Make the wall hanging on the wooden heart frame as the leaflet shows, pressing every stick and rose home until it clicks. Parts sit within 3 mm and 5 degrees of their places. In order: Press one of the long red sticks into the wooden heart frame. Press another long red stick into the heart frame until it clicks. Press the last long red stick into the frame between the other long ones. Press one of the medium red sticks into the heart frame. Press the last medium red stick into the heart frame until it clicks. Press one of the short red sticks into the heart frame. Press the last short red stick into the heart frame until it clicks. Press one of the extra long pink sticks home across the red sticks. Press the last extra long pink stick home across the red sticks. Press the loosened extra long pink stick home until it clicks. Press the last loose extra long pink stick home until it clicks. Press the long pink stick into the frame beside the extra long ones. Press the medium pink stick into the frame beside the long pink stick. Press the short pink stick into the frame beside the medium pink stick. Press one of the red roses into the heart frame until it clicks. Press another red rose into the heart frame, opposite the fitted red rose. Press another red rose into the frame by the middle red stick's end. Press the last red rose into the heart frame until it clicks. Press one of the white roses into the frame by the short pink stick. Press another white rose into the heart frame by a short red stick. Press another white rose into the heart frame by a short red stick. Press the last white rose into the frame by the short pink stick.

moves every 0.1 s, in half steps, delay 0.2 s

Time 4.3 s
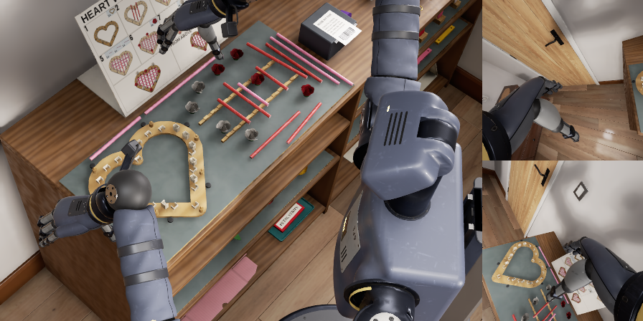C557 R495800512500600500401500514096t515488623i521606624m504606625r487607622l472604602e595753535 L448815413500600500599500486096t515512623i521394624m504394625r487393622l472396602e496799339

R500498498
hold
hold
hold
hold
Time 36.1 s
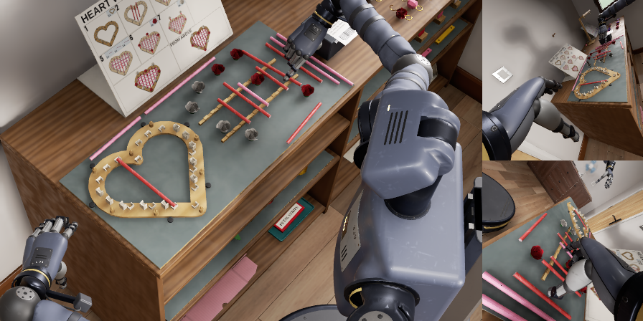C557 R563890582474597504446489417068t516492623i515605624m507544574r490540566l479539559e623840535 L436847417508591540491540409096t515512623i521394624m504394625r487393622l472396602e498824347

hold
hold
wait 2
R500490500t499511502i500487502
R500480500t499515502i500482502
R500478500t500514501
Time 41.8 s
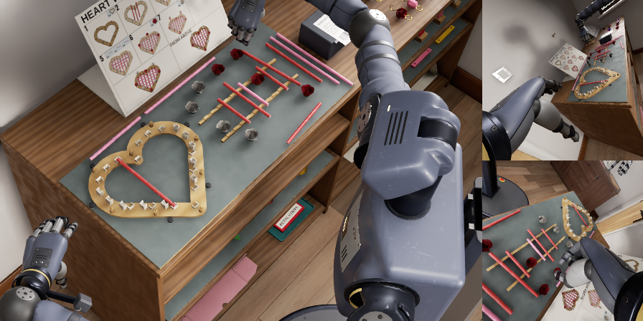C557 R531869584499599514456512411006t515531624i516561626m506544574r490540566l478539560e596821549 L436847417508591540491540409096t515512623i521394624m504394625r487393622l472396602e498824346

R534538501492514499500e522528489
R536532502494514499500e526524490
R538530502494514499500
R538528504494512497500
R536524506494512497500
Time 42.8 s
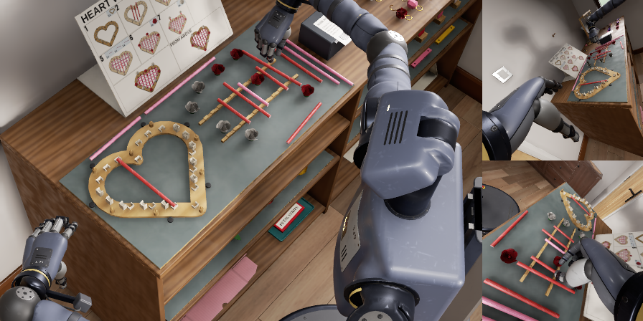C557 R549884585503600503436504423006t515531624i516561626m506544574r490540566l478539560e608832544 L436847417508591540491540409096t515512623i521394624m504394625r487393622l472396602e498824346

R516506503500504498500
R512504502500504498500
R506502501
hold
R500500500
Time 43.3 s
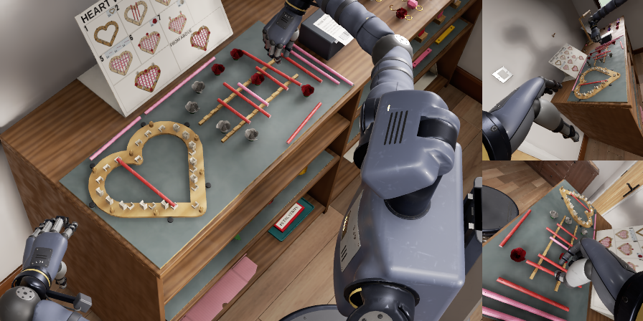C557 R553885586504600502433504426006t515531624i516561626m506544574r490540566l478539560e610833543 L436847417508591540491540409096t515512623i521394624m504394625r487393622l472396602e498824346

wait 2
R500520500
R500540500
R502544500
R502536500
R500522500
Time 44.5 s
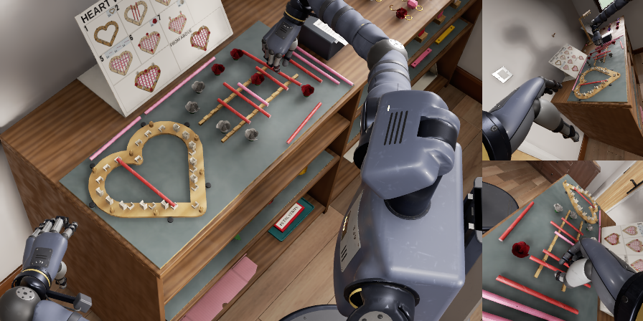C557 R553895586504600502433504426006t515531624i516561626m506544574r490540566l478539560e608836542 L436847417508591540491540409096t515512623i521394624m504394625r487393622l472396602e498824346

R500530502
R500524500
R500514498
R500504500
hold
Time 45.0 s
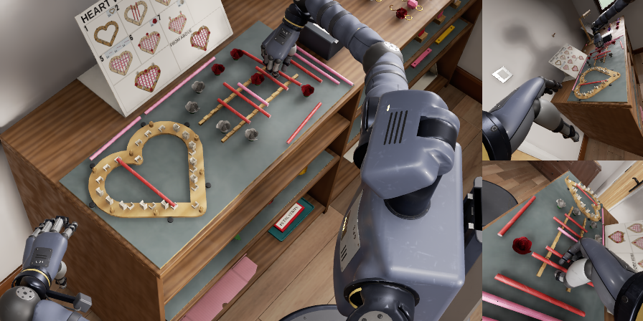C557 R553901586504600502433504426006t515531624i516561626m506544574r490540566l478539560e606838541 L436847417508591540491540409096t515512623i521394624m504394625r487393622l472396602e498824346

hold
Rt500504500i500495500
Rt500505500
Rt500505500i501494500
Rt500505500i501494500
Rt500504499i501494498
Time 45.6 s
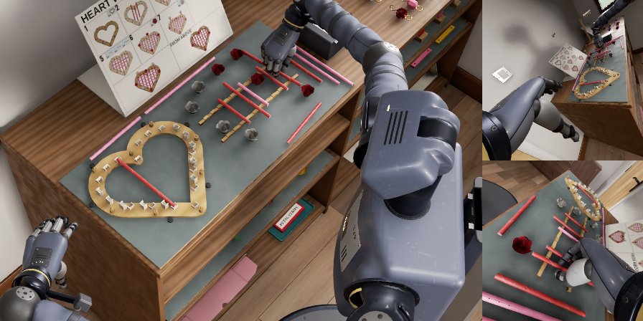C557 R553901586504600502433504426002t515534624i516558626m506544574r490540566l478539560e605838541 L436847417508591540491540409096t515512623i521394624m504394625r487393622l472396602e498824346

Rt501513495i502485494m500500497r500500497l501500498
Rt502522490i504477488
Rt503525489i505476488m500500497r500500497l501500497
R500498500t503526489m500500497r500500497l501500497
R502484500t503525490m500500497r500500497
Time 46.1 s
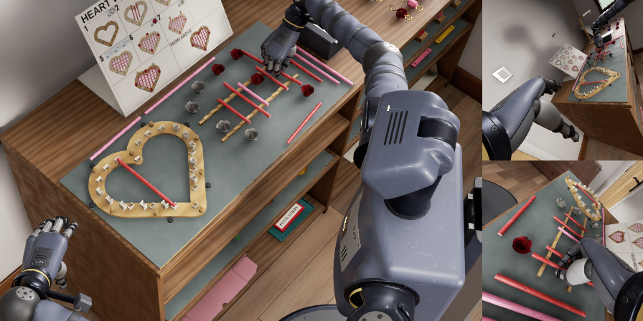C557 R553901586504600502433504426000t515536624i517554625m506544572r490540564l479539558e605838541 L436847417508591540491540409096t515512623i521394624m504394625r487393622l472396602e498824346

R502466500m500500497r500500497l500500498
R493448491m500500497r500500497l500500498
R480442473e526484504
R458458447t504525489m500500497r500501497l500501498
R439482424500500502500
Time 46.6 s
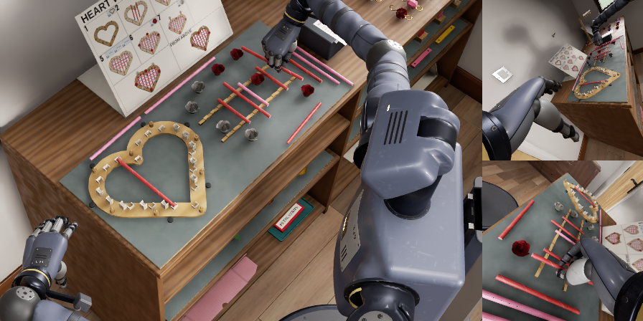C557 R553895586504600502433504426000t515537624i516554625m507544568r491540560l479539555e608836542 L436847417508591540491540409096t515512623i521394624m504394625r487393622l472396602e498824346

R429496414m500500497l500501498
R429500412498500502500r499501499
R429500412
R427500411t504524490m500501498r499501499l500501499
R427500411497500504500e478514497
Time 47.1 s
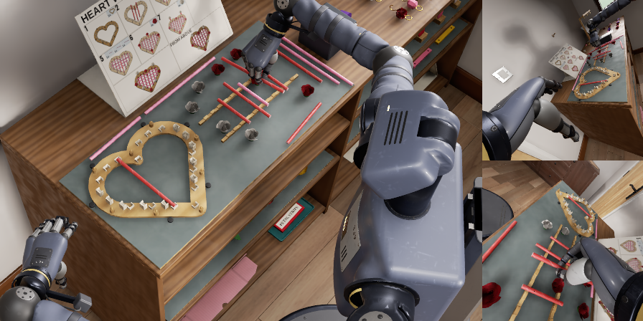C557 R535889564503600502433504426000t515537624i516555625m507544564r490541557l479541552e611841539 L436847417508591540491540409096t515512623i521394624m504394625r487393622l472396602e498824346

R427500411
R429500412r500502499
R427500411
R427500413499500504500
R427500413
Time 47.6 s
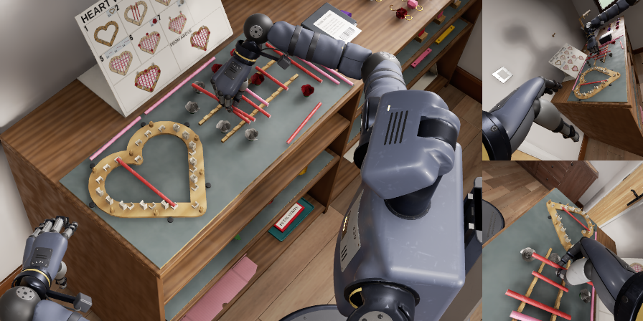C557 R516889541503600501433503426000t515537624i516555625m507545562r490543556l478541551e602845538 L436847417508591540491540409096t515512623i521394624m504394625r487393622l472396602e498824346

R429500412
R429498412
R429500414
R432504416497500504500
R444516430
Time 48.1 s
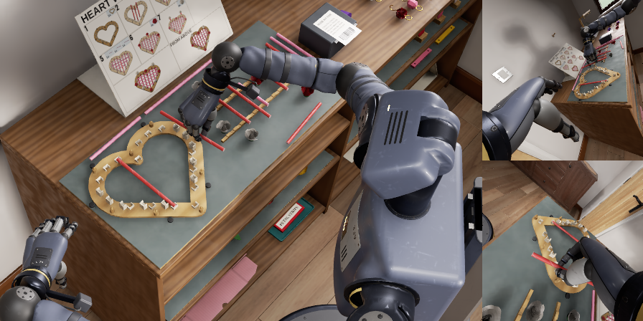C557 R496889517501600501433502426000t515537624i516555625m507545562r490543556l478542551e585852533 L436847417508591540491540409096t515512623i521394624m504394625r487393622l472396602e498824346

R458528449
R478532472
R493528491
R500516500
R502506500
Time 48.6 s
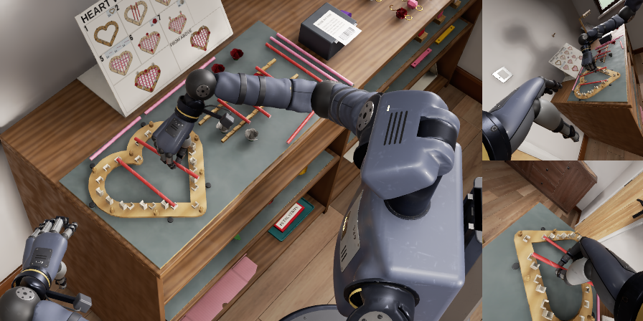C557 R485895503500600500433500426000t515537624i516555625m507545562r490543556l478542551e577857527 L436847417508591540491540409096t515512623i521394624m504394625r487393622l472396602e498824346

hold
Rt505525490
hold
hold
R500504500502504502500t505529486i506473486
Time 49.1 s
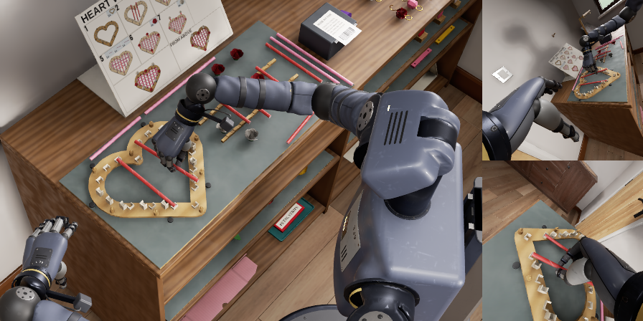C557 R485896503500600500433500426000t515537624i516555625m507545562r490543556l478542551e577858527 L436847417508591540491540409096t515512623i521394624m504394625r487393622l472396602e498824346

R498508500504508503500t504530486i506472486
R498510500503512505500i506472485
R498510500503512505500i506471485
R500510500
R500512500
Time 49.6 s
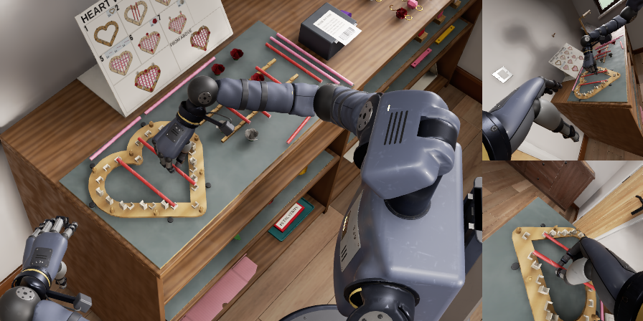C557 R485898504498600502428500430000t516538624i516555625m507545562r490543556l478542551e579859526 L436847417508591540491540409096t515512623i521394624m504394625r487393622l472396602e498824346

R500514500
R500514500
R500516500
R500520500
R500526500
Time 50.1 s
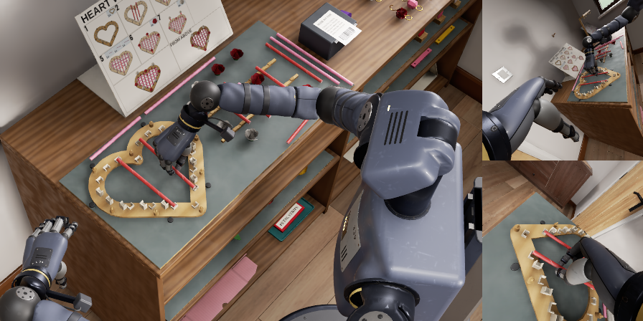C557 R485900504497600503427499432000t516537624i516555625m507545562r490543556l478542551e580860525 L436847417508591540491540409096t515512623i521394624m504394625r487393622l472396602e498824346

R500528500
R498518500t503525487i505475486
R500522500
hold
hold
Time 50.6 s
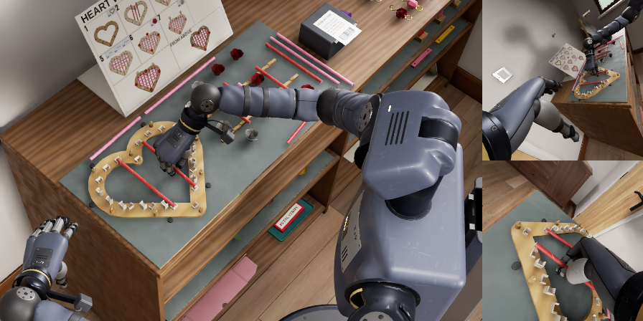C557 R485903504496600503427499432000t516541623i517549624m507545562r490543556l478542551e580860525 L437846416508591540491540409096t515512623i521394624m504394625r487393622l472396602e498824346

R502524500
R502528500
R502530500
R502534500
hold
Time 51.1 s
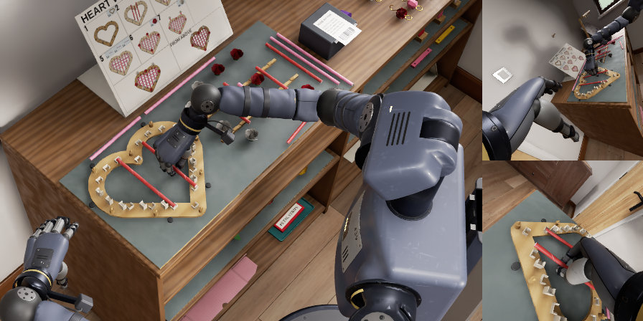C557 R484903504496600503427499432000t516541623i517549624m507545562r490543556l478542551e580860524 L437846416508591540491540409096t515512623i521394624m504394625r487393622l472396602e498824346

hold
R502524500t502524489i504479488m500500501r500500501l500500501
R502514500t500511496i501492496m500499505r500499502l501499503
R502506500t499497501i499507501m500498509r500499505l501498507
R502500500t499491502i498513502m500499506r500498505l500498505
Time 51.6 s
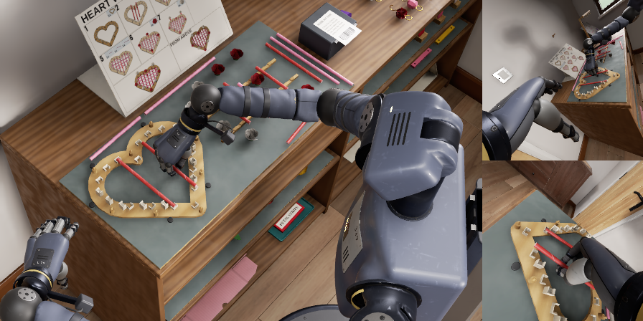C557 R484903504497600503427499432000t516541623i517549624m507545564r490543557l478541552e580860525 L436847417508591540491540409096t515512623i521394624m504394625r487393622l472396602e498824346

R500498500l500499503
R500494500t500492501i499510501m500500502r500500502l500500502
R500474500t500495501i499506501r500500502
R498454502t500498500i500502500m500500502r500500502
R490464511498496498500t499500500m499500502r500500502l501500502
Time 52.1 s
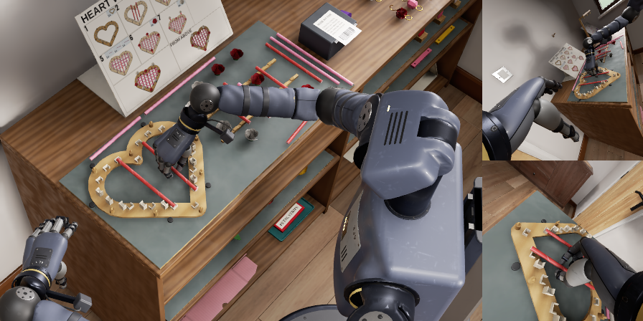C557 R485902503497600503427500432006t515532624i516562625m507543571r490541562l478539558e580860525 L436847417508591540491540409096t515512623i521394624m504394625r487393622l472396602e498824346

R480488521498490498500t500501500i500499500m499500502r500500502
R474502524497488495500i500499500m500500502
R474504522497490495500r500499501
R484502514498494498500r500499501
R495500505
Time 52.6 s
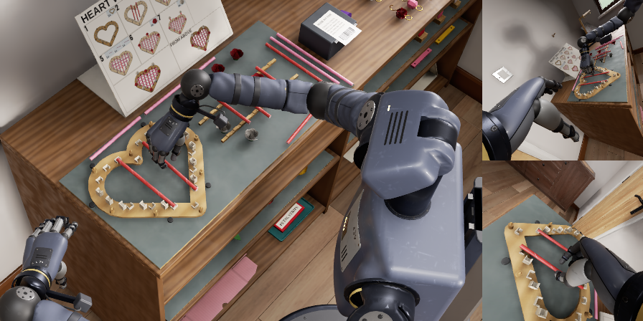C557 R480896508500600500432500426006t515531625i516562626m506543574r490541565l479539560e572856526 L436847417508591540491540409096t515512623i521394624m504394625r487393622l472396602e498824346

hold
hold
R502504500500504500500
R504506499498508498500
R507508497496512497500
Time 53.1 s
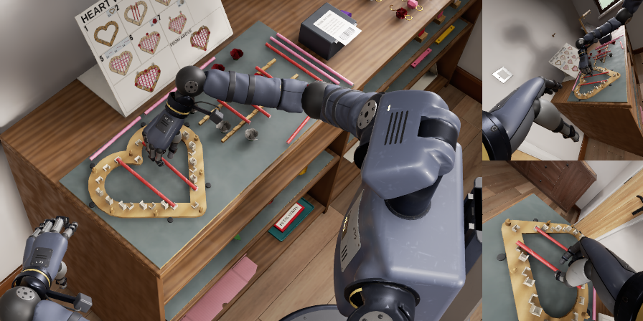C557 R479897509500600500432500426006t515532625i516562625m507543574r490540566l479539560e571856526 L436847417508591540491540409096t515512623i521394624m504394625r487393622l472396602e498824346

R507508497496512497500
R505508497498512498500
R505508497498512498500
R505512497498508500500
R504514499498504500500
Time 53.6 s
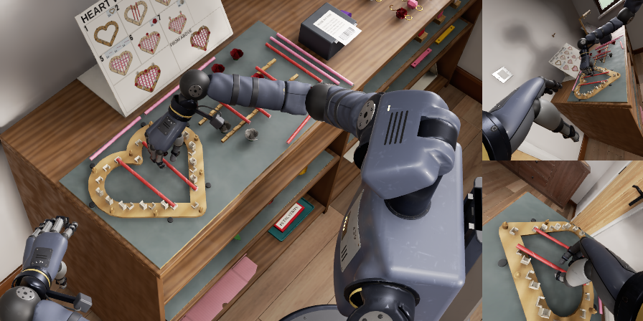C557 R481899508502600498425500434006t515532625i516562625m507543574r490540566l479539560e574858526 L436847417508591540491540409096t515512623i521394624m504394625r487393622l472396602e498824346

hold
R500504500500502500500
hold
hold
Rt500505500i500496500
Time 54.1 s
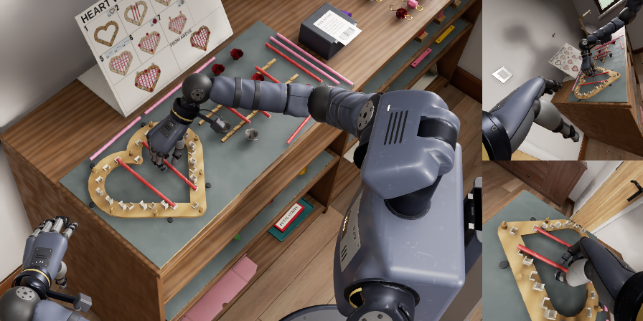C557 R481901508502600497423500436006t515532625i516562625m507543574r490540566l479539560e575858525 L436847417508591540491540409096t515512623i521394624m504394625r487393622l472396602e498824346

Rt500506500i500495500
Rt500506500i500495500
Rt500506500i501494500
Rt501504499i501495499
Rt501514495i502486495m500500498r500500498l500500498
Rt503523490i504478490m500500497r500500497
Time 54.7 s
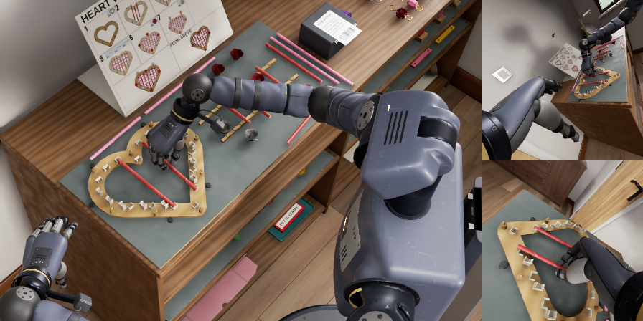C557 R481901508502600497423500436000t515537625i516558626m507543574r490540566l479539560e575858525 L436847417508591540491540409096t515512623i521394624m504394625r487393622l472396602e498824346

Rt503526488i505476488m500500497l501500497
Rt503526489i505475488m500500497r500500497
Rm500500497r500500497l501500497
R500498498m500500497
R500492498m500500497r500500497l500500498
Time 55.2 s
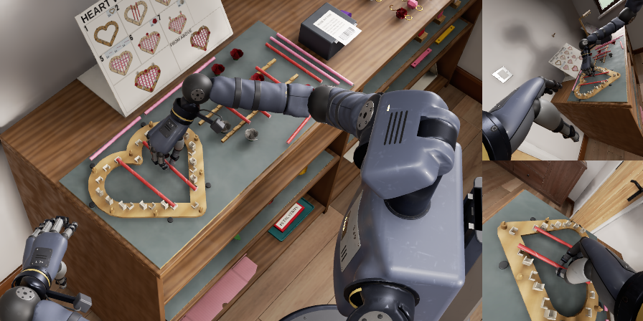C557 R481901508502600497423500436000t515539624i516556625m507544570r490540562l479539557e575858525 L436847417508591540491540409096t515512623i521394624m504394625r487393622l472396602e498824346

R500486500m500500497l500500498
R498484502502496500500
R498484502504492503500m500500497r500501498l500501498
R493488505504492503500
R489492506504494503500
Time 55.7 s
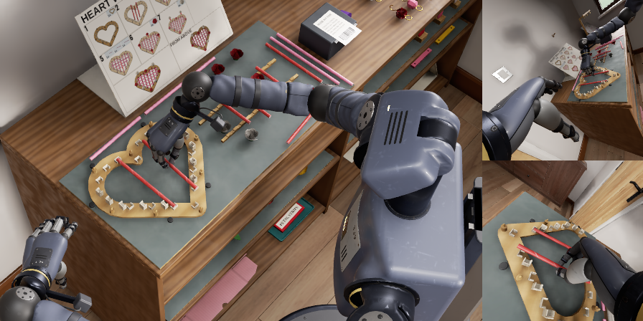C557 R481899508502600497424500435000t515539624i516556625m507544566r490540559l479539554e574858526 L436847417508591540491540409096t515512623i521394624m504394625r487393622l472396602e498824346

R491496503502496502500m500501498r499501499l500501499
R498498502502496502500
R500498500
Rr500501499l500501499
hold
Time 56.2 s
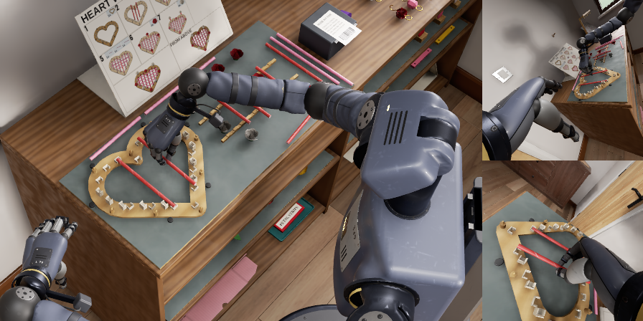C557 R479897509500600500427500431000t515539624i516556625m507545563r490541557l478541552e573857526 L436847417508591540491540409096t515512623i521394624m504394625r487393622l472396602e498824346

hold
R500510500
R500520500
R500522500
R500518500
R500512500
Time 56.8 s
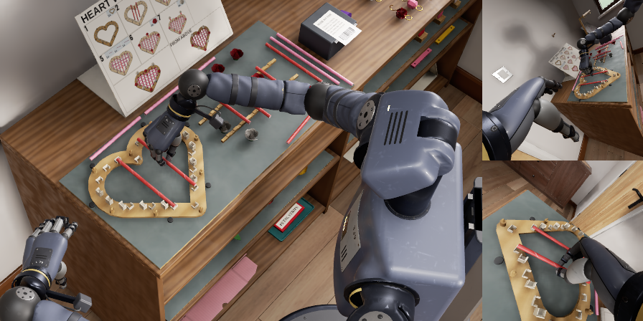C557 R479899509500600500427500431000t515539624i516556625m507545563r490542556l478542551e573857525 L436847417508591540491540409096t515512623i521394624m504394625r487393622l472396602e498824346

R500508500
hold
hold
hold
Rt502513495i502487495
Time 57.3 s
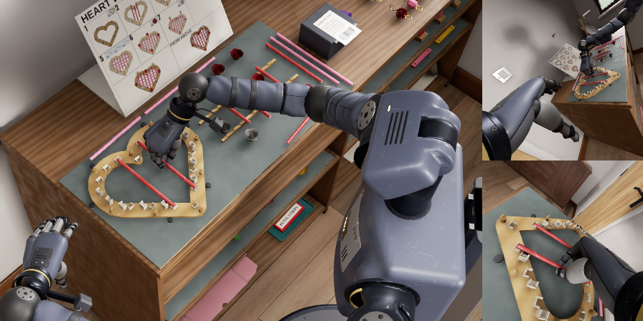C557 R479901509500600500428500431000t515538624i516557626m507545563r490542556l478542551e573858525 L436847417508591540491540409096t515512623i521394624m504394625r487393622l472396602e498824346

Rt500501500i500500501
R500502500t500499500i500501500
Rt500497500i500502500
Rt500497500i500503499
Rt500495499i499504499m500500502r500499502l500499501
Rt500496500i499504500m500497504r500497503l501498505
Ri499502500m500500505r500499506l500499503
Rm500500504r500499504l501499505
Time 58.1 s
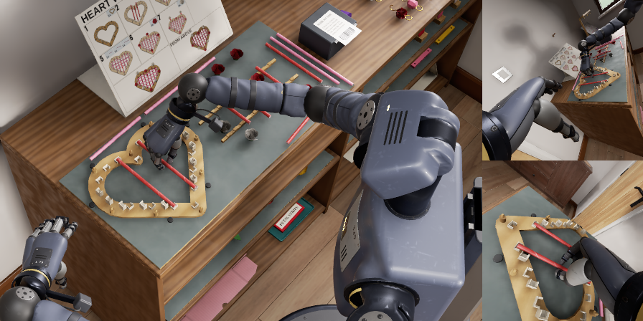C557 R479902509500600500428500431005t515533624i516561625m507545564r490542557l478541552e573858525 L436847417508591540491540409096t515512623i521394624m504394625r487393622l472396602e498824346

Rm500498504r500500503l501499504
R500498500m499500506r500500502
Rr500500502l500499502
R500490500500496500500r500500502l500500502
R500478498500486500500m500500502r500500502
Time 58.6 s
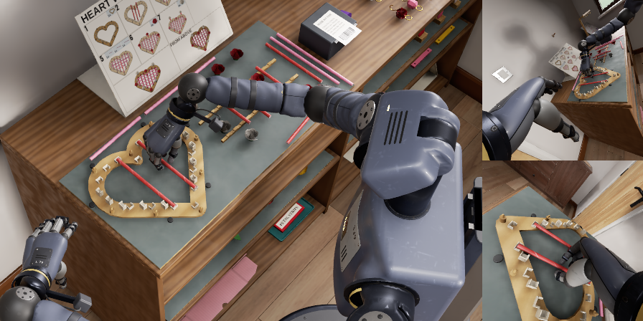C557 R479901509500600500428500431007t515531625i515562625m506543573r490540563l479539558e573858525 L436847417508591540491540409096t515512623i521394624m504394625r487393622l472396602e498824346

R500476498500486500500m500500501r500500502
R500486498500492500500
hold
hold
hold
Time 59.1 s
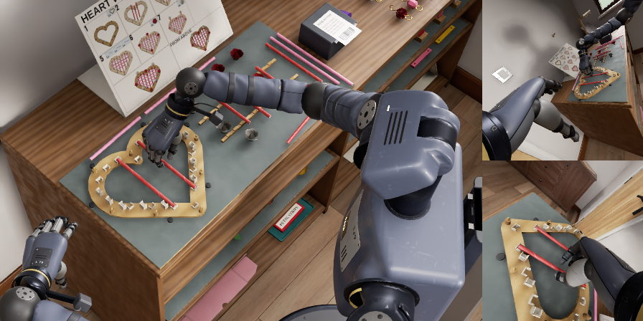C557 R479897509500600500433500425007t515531625i515562625m506544574r490540566l479539560e571856526 L436847417508591540491540409096t515512623i521394624m504394625r487393622l472396602e498824346

Rt501506500i501495500
R500500500
Rt500506500i500495500
Rt500505500i500495500
Rt500505500i501495500
Rt500505500i501494500
R500504500t500506498i501494498l500500499
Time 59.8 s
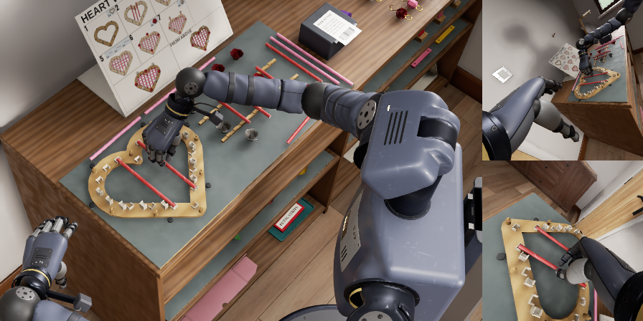C557 R479898509500600500433500425000t515538625i516556626m506544574r490540566l479539560e571856526 L436847417508591540491540409096t515512623i521394624m504394625r487393622l472396602e498824346

R500510500t502519492i503481492m500500498r500501498l500500498
R500514500t502524489i504476489m500500497r500500497l501500497
R500516500t501514495i502485495m500500497r500500497l501501497
R502518500t501512496i501487495m500500497r500500497
R502522500t502513495i502486494m500500497r500500497l500500498
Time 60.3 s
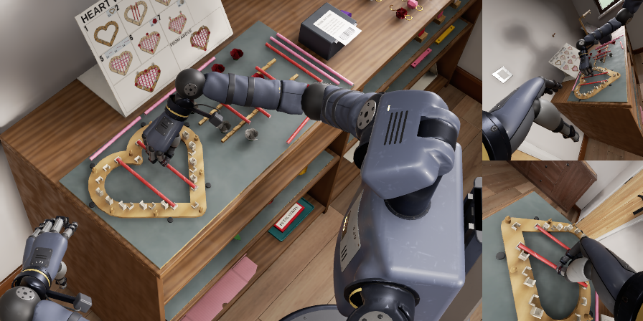C557 R479899509499600500433500426000t515543624i518552625m506544573r490540564l479539558e571857525 L436847417508591540491540409096t515512623i521394624m504394625r487393622l472396602e498824346

R502522502t503515495i503485494m500500497r500501498l500500498
R502524502t503516494i503483493
Rt502510497i501489496
Rt501507498i499492497m500500501r500500501l500500501
Rm500500502
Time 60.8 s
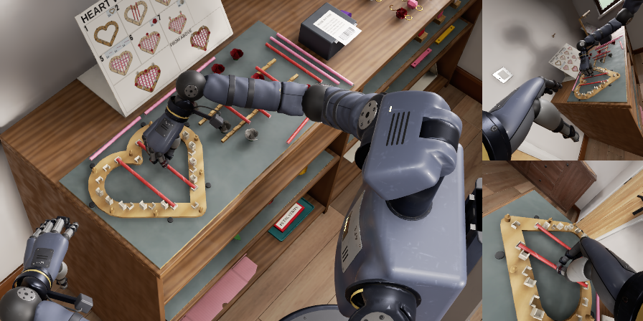C557 R479900509498600500433499426000t515543624i519552626m506544568r490541560l479540555e571857525 L437846416508591540491540409096t515512623i521394624m504394625r487393622l472396602e498824346

Rr500500502l500500502
hold
R502516502t501504499i501495499
R502502502t500499500i501500500m500500499r500500499l500500499
R503486505t500498500i500501500
R509470507500502498500t500497500i499502500
R516464515500510500500t501491500i499508499m500500502r500500502l500500501
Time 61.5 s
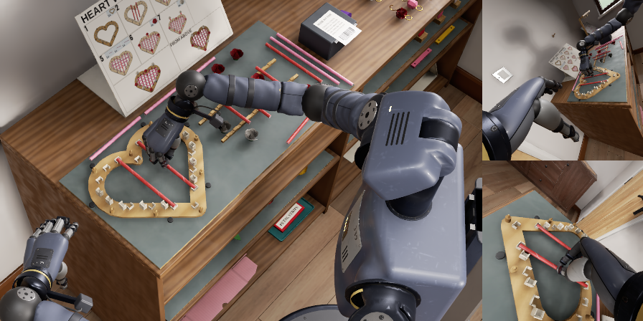C557 R479899509500600500433500425000t514542624i517554626m506544569r490541562l478540556e571857526 L436847417508591540491540409096t515512623i521394624m504394625r487393622l472396602e498824346

R525472524500522500500i499508499m500500504l501499503
R529482533500532500500m500500502e550500514
R533492536500538500500m500500502r500500502l501499502
R535498536500540500500m500500502l500500501
R535498536500538500500t500499500r500500502l500500501
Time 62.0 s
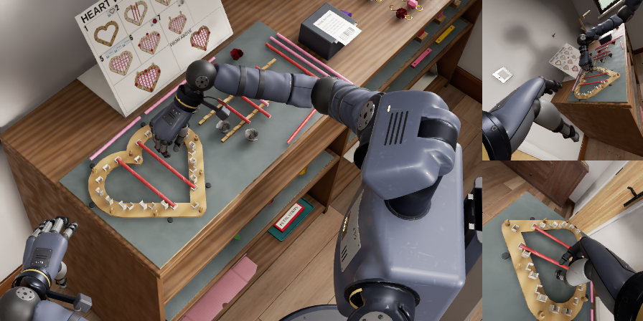C557 R484893515500600501421500439005t515533624i516561625m506544572r490541564l479539558e581855530 L436847417508591540491540409096t515512623i521394624m504394625r487393622l472396602e498824346

R535498536500538500500
R534500538500538500500
R533502536500538500500
R533502536500538500500
R535500536500538500500
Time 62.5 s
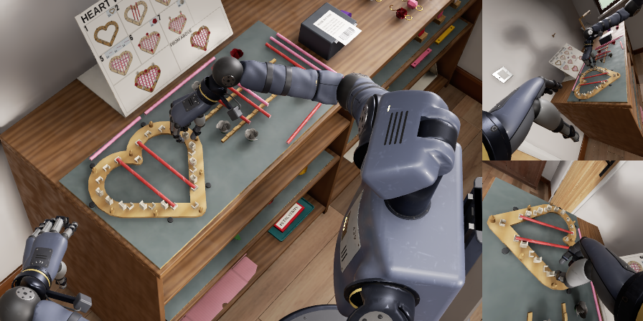C557 R494892525500600500404500471006t515532624i516562625m506544574r490541566l479539559e596854532 L436847417508591540491540409096t515512623i521394624m504394625r487393622l472396602e498824346

R535500536500538498500
R535500536500538498500
R534500538500538500500e533514481
R535500536502538500500
R535502536500538498500
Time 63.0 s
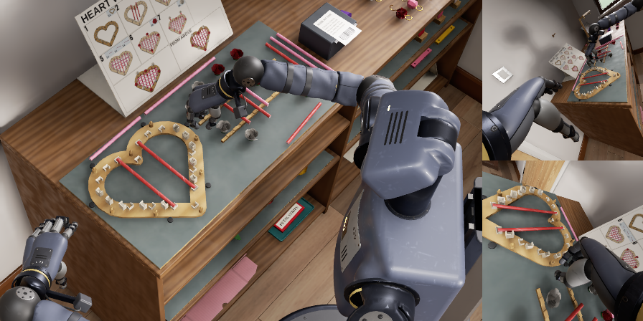C557 R503892534500600500400500506006t515532624i516562625m506544574r490541566l479539559e607856529 L436847417508591540491540409096t515512623i521394624m504394625r487393622l472396602e498824346

R533500536500538498500
R533500536500538500500
R533500536502538500500
R535500536502538498500
R535500536500538498500
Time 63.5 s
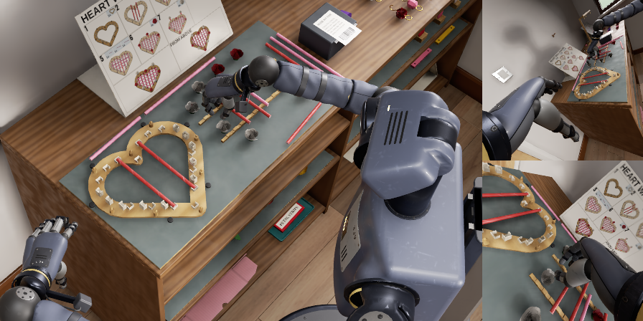C557 R512893544500600500409500541006t515532624i516562625m506544574r490541566l479539559e613860523 L436847417508591540491540409096t515512623i521394624m504394625r487393622l472396602e498824346

R535500536500538500500
R533502536500538500500
R533502536500538500500
R534500538500540500500
R535500536500540498500
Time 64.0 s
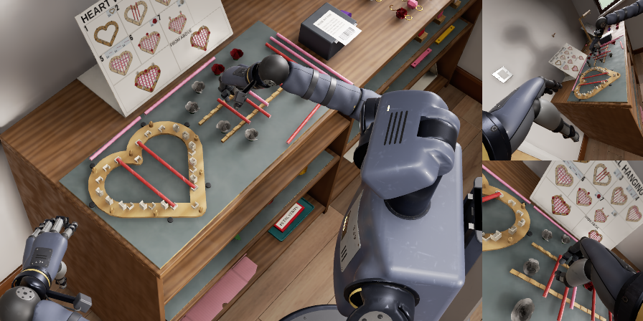C557 R521893554500600500429500570006t515532624i516562625m506544574r490541566l479539559e615863518 L436847417508591540491540409096t515512623i521394624m504394625r487393622l472396602e498824346

R533498536502538498500
R533500536500538498500
R535500536500538500500
R535500536500538500500
R535500536500538498500
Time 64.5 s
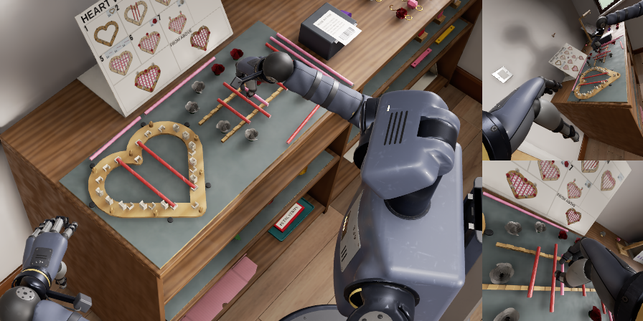C557 R531893564500600500459500591006t515532624i516562625m506544574r490541566l479539559e614867514 L436847417508591540491540409096t515512623i521394624m504394625r487393622l472396602e498824346

R533500538500538498500
R533500538502538500500
R535500536502538500500
R535500536500538498500
R533500536500538498500e482498509
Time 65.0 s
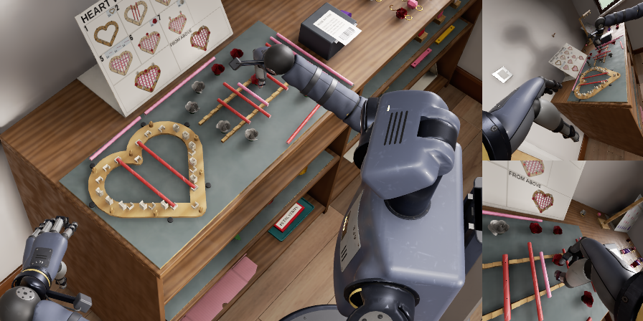C557 R540893574500600500493500600006t515532624i516562625m506544574r490541566l479539559e610869513 L436847417508591540491540409096t515512623i521394624m504394625r487393622l472396602e498824346

R533500536500538500500e484496512
R535500536500538500500
R534498538500538500500
R534498538500538500500
R533500536500538498500
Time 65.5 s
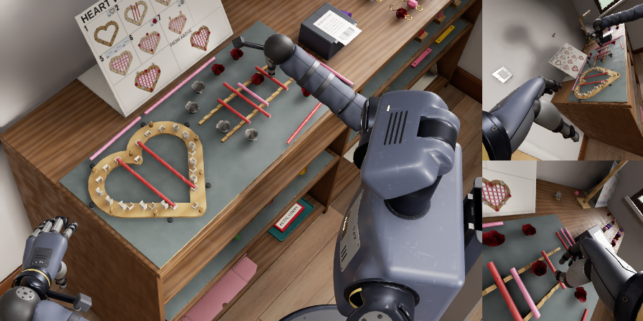C557 R549893583500600500528500596006t515532624i516562625m506544574r490541566l479539559e605868515 L436847417508591540491540409096t515512623i521394624m504394625r487393622l472396602e498824346

R533500536500540498500
R536498538500538500500
R542496543500534500500
R535496536500524498500
R518498517502512498500
